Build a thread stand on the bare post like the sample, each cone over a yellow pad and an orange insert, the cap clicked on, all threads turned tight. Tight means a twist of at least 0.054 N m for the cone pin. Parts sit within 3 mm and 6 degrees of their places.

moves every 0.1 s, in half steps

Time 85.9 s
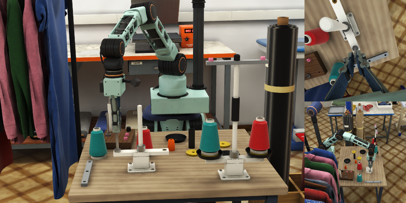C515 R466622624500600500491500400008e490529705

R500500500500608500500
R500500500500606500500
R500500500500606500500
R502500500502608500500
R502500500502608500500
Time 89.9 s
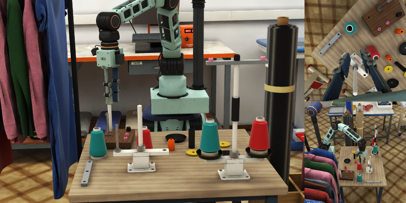C515 R460601649500600499540501592032e513514717

R486490562502464500500
R486496560502464500500
R486500560502462500500
R484504563500462500500
R484510563500464500500
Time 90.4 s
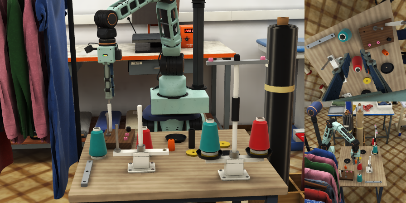C515 R456601666500600499506501600032e512508730

R486516562502462500500
R486524560502462500500
R486530562502464500500
R484536563500464500500
R484544563500462500500
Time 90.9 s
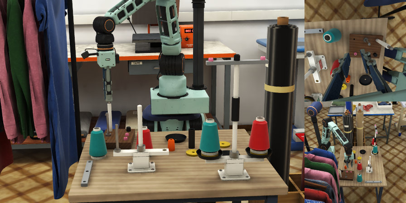C515 R452609683501600500471500596032e511505739

R486550562500462502500
R487550556500466502500
R490544548502472500500
R492532529502482500500
hold
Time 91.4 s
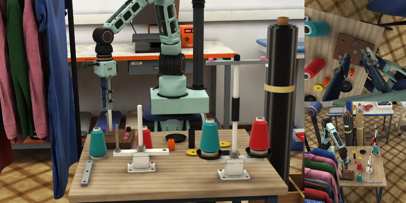C515 R449620696500600500448500585032e509504742

R500502502500498500500
hold
hold
R500522500500500502500
R498542498500498502500
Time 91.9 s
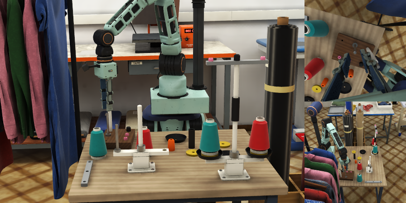C515 R450621696500600500448500585032e509505741

R497548496
R500542498
R502530500
R500516500
R498506500
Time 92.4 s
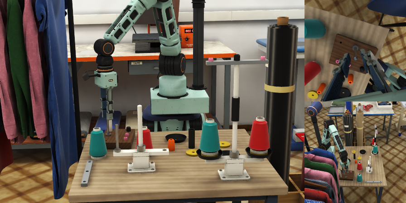C515 R449631695500600501447499585032e506507736

R500502500
hold
R500500500500500500468
hold
hold
hold
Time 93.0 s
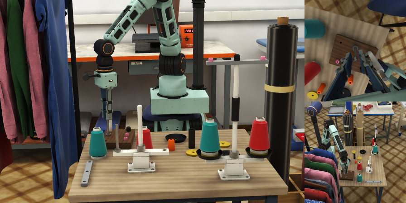C515 R449631695500600500447499585014e506507735

hold
hold
R500496500
R500482500
R502464498500498500500
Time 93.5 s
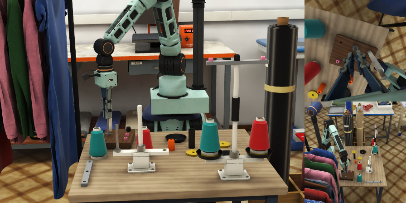C515 R449630695500600501447499585008e506506736

R514450486500486500500
R526444470500474500500
R535440461500466500500
R538438456500464500500
R540442456500462500500
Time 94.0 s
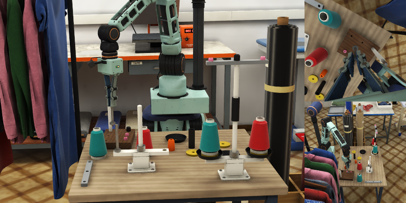C515 R456615687499600500428499570008e511504744

R538448456500462500500
R538454456500462500500
R538458456500462498500
R538462456500462498500
R538468456500462500500
